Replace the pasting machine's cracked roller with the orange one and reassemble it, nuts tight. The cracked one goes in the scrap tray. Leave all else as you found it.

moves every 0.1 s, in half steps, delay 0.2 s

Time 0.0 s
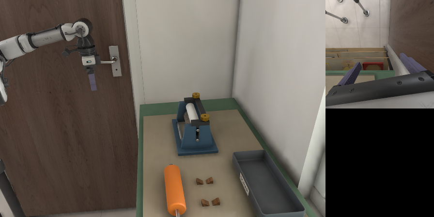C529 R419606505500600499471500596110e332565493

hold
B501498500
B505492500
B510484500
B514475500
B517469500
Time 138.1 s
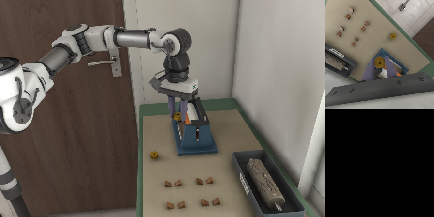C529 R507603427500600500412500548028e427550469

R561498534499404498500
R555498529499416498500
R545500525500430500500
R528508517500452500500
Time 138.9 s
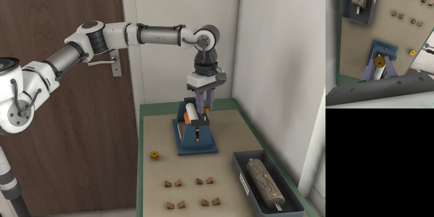C529 R528605438500600500419500442028e441547463

hold
hold
hold
hold
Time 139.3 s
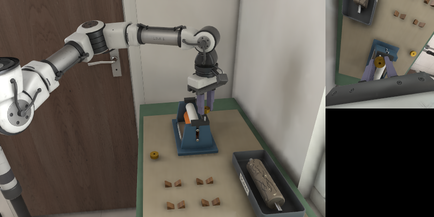C529 R528606438500600500420500440028e441547463

R500502500
R500506500
R500510500
R499512498
R499512498
R498510501
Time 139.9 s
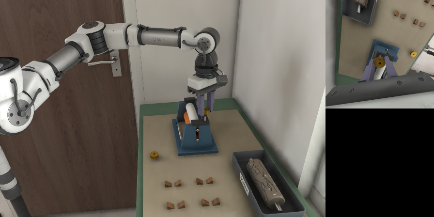C529 R528607438500600500420500441028e441548463

R498510501
R500512500
R500512500
R500510500
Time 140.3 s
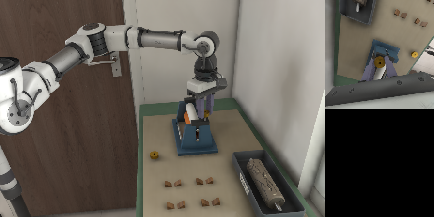C529 R528609438500600500420500441028e441549463

R500508500
hold
hold
R500502500500514500500
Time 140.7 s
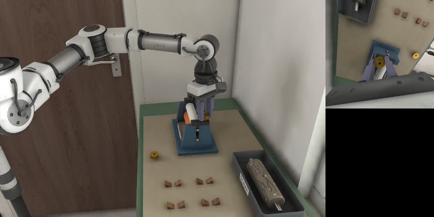C529 R528612438500600500420500441029e441550464

R500500500500534500500e500500500
R500500500500566500500
R500500500500594500500e499510503
R498500501503606501500
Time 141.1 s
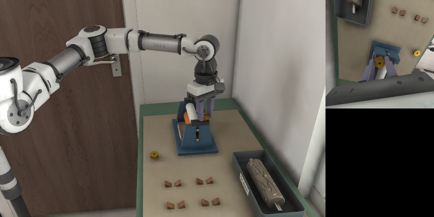C529 R528612438500600500413500450028e441550464

R498500501503608501500e501512502
R498500501503610501500
R498500501503610501500e501510502
R498500501503610501500
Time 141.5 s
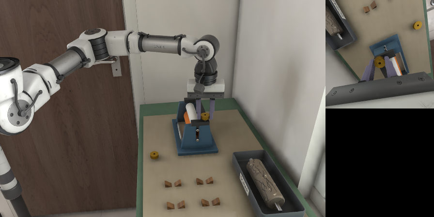C529 R528612438500600500403500523028e441553464

R498500501503610501500e503510501
R498500501503608501500e498504501
R498500501503608501500
R498500501503610501500e500506500
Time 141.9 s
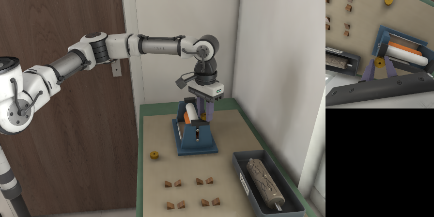C529 R528612438500600500450501587028e441556465

R498500501503610501500
R499500503504610500500e500504500
R499500503504610500500
R499500503504608500500e502502499
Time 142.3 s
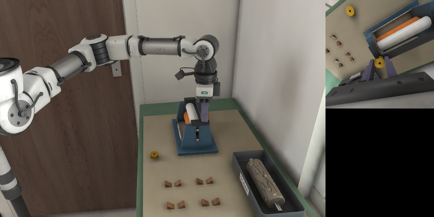C529 R528612438500600499529501596028e441558465

R499500503504608500500
R499500503504610498500e501506502
R501500502504610498500
R501500502504610498500e500502500
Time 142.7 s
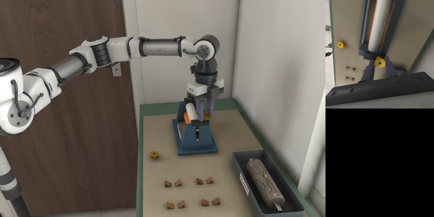C529 R528612438500600499590501544028e442560465

R501500502502610499500
R501500502502608499500e498502501
R501500502502608499500
R501502502502610499500e498500501
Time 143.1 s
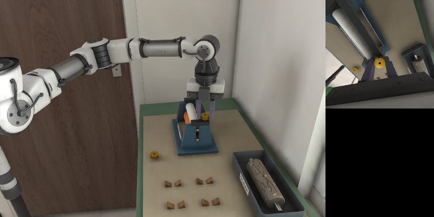C529 R528612438499600499594500465028e442561465

R501502502502606499500
R501500502502586499500
R501502502502562499510
R501502502502534499500
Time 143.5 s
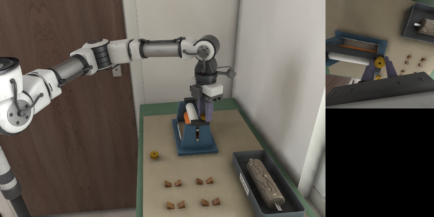C529 R528612438500600499539499408028e442562465

R501502502502508499500
R500502500502486499500e500494500
R499500498502466499500
R499498498499434498500e500494500
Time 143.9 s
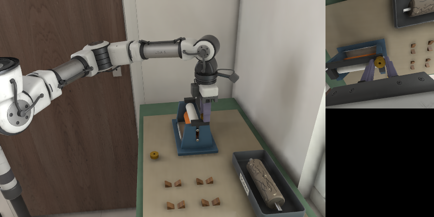C529 R528612438500600499512499401037e442563465

R500500500499406498500
R501500502500394500500e502494499
R500500500498392501500e502492499
R500500500497390499500e500492500
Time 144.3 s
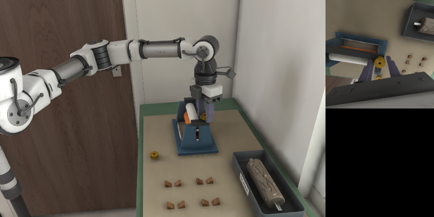C529 R528612438500600500555500416038e442562465

R500502500499390498500
R500500500500392500500e497490499
R500500500498392501500
R500498500499390498500e502494499
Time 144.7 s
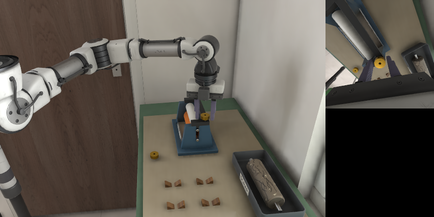C529 R528612438500600500598500482038e442561465

R500498500499390498500e500492500
R500500500497392499500
R500502500498392501500e497490499
R500500500498390501500
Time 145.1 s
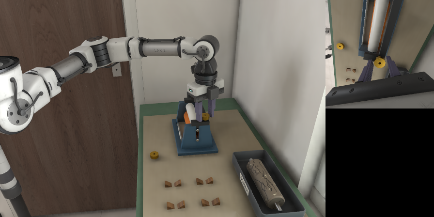C529 R528612438500600500580499559038e441559465

R500500500500390500500
R500500500499392498500e500492500
R500500500499392498500
R500498500497390499500e497486499
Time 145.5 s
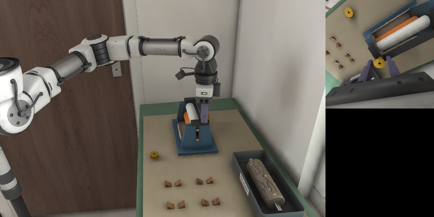C529 R528612438500600500512500599038e442558465

R500500500497390499500
R500500500498390501500e499488498
R500500500498392501500
R500500500500392500500e499488498
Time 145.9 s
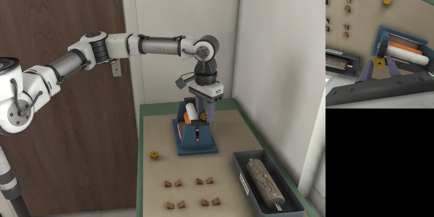C529 R528612438500600500436500577038e441556464

R500500500499390498500
R500500500499390498500e497488499
R500500500497394499500
R500500500498414501500e501488497
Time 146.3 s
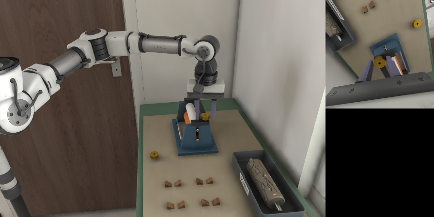C529 R528612438500600500400500506038e441553464

R500500500500440500480
R500500500500468500500
R500500500500488500500
hold
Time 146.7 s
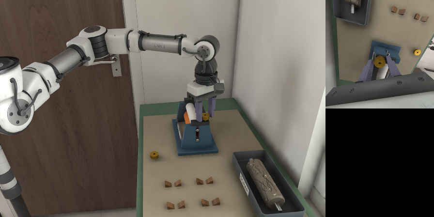C529 R528612438500600500417500445038e441551464

R500500500
hold
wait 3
R500500500500514500500
R500500500500534500500e498502501
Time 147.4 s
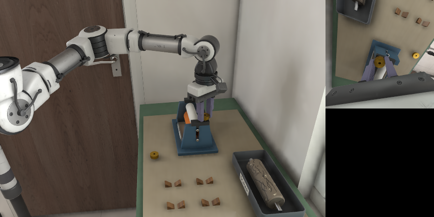C529 R528612438500600500420500440028e441551464

R500500500500566500500
R500500500500594500500e501510502
R500500500502606499500
R500500500502608499500e501510502
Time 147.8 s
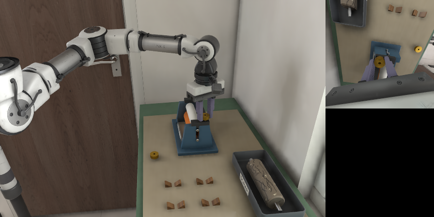C529 R528612438500600500407500464028e441552464

R500500500503610501500
R500500500503610501500e503512501
R500500500503610501500e498506501
R498500501503610501500
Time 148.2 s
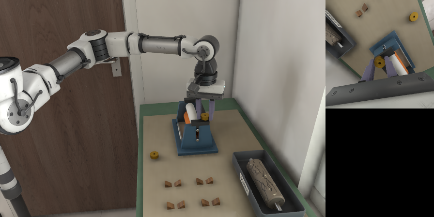C529 R528612438500600500409500542028e441555464

R498500501503608501500e498506501
R498500501503608501500
R498500501503610501500e504508500
R498500501503610501500
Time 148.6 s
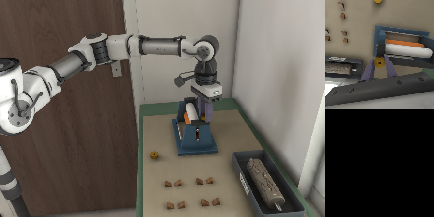C529 R528612438500600499468501595028e441557465

R498500501504610500500e500502500
R498500501504610500500
R498500501504610500500e500504500
R499500503504608498500
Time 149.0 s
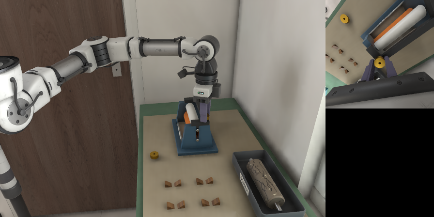C529 R528612438500600499548501588028e442559465

R499500503504608498500e498500501
R499500503504610498500
R499500503504610498500e498502501
R501500502502610499500
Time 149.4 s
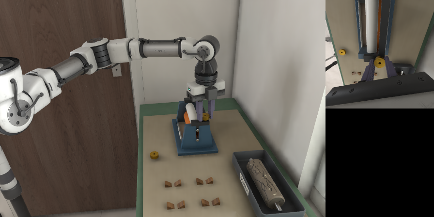C529 R528612438500600499597501526028e442560465

R501500502502610499500e498502501
R501500502502608499500
R501500502502608499500e498502501
R501500502502606499500
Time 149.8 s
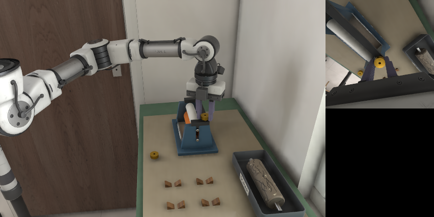C529 R528612438500600499584500446028e442561465

R501500502504586498500
R501500502504562498510e498498501
R501500502502534499500
R501500502502508499500
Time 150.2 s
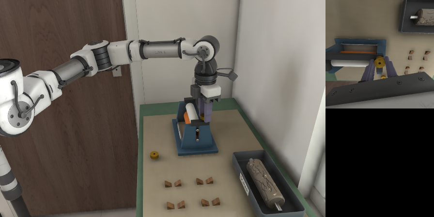C529 R527612438500600499526499403028e442563465

R501500502502486499500
R501500502500466500500
R500500500500434500500
R499500498500406500500e500494500
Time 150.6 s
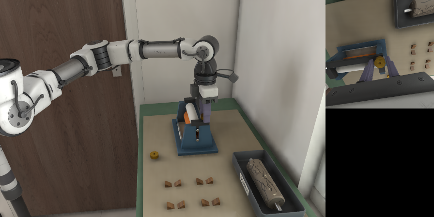C529 R528612438500600500516500401038e442562465

R499500498500394500500
R500500500499392498500e500492500
R500502500497392499500
R500500500497390499500e502494499
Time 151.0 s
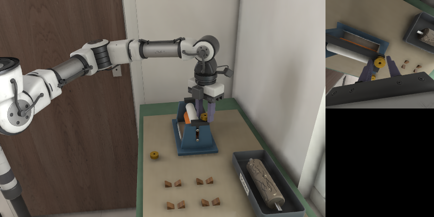C529 R527612438500600500570500429038e442562465

R500500500498390501500
R500500500500390500500e497488499
R500500500500392500500
R500498500499392498500e502494499
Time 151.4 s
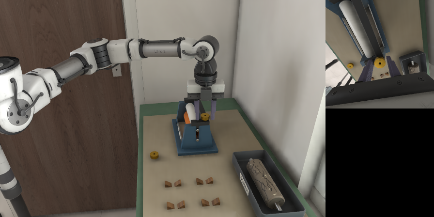C529 R527612438500600500600500503038e442561465

R500500500497390499500e500492500
R500502500497390499500
R500500500498392501500e499490498
R500500500500392500500
